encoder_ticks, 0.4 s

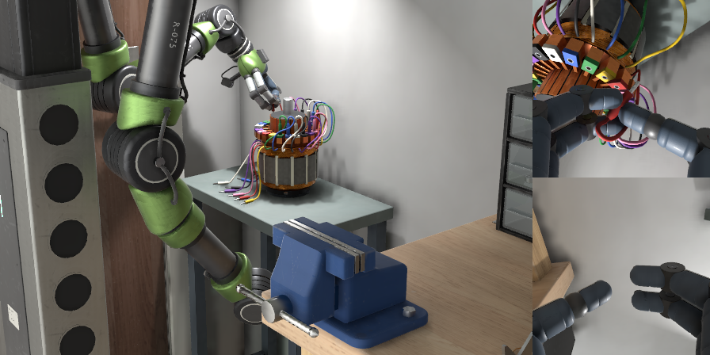R joints 4 -22 62 -141 -57 66, 391 -283 -2, 100 7 0, -7 100 1, 14, tips 0 -16 130, 12 15 131, -12 15 131. L joints 19 6 105 -157 74 29, 561 251 176, 15 -62 -77, 85 48 -22, 0, tips 0 7 129, 12 -8 131, -12 -4 130. Torso joints 665. Base. Camera -619 -1354 672, 55 77 -32, 81 -59 -1
2098,1794,2755,444,1402,2804,14,0,-16,130,12,15,131,-12,15,131,2265,2115,3242,259,2891,2376,0,0,7,129,12,-8,131,-12,-4,130,665,0,0,2048

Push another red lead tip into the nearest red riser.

2098,1795,2755,444,1402,2803,14,0,-16,130,12,15,131,-12,15,131,2268,2132,3228,256,2934,2459,0,0,4,127,12,-3,129,-12,-3,129,665,0,0,2048
